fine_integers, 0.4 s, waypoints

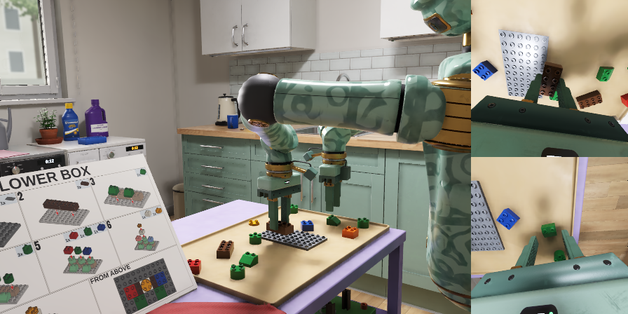R 443 -179 62, 1 1 -100, 5 -100 -1, 48. L 493 50 64, 0 1 -100, 24 97 1, 30. Base. Camera -2 983 401, 55 -82 -16, -83 -55 -3
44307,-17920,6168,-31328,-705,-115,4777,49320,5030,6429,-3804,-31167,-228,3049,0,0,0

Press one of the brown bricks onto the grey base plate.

44292,-17899,6175,-31320,-705,-114,4777,52756,-340,5095,-2066,-31406,-198,44,8,15,2
